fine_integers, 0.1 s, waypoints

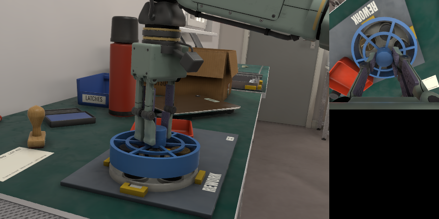R 578 371 86, 0 0 -100, 25 97 0, 36. Camera 285 819 247, 51 -83 -23, -84 -54 6
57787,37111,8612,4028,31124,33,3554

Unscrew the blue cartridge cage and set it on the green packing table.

57824,37125,8814,3434,31198,17,2667
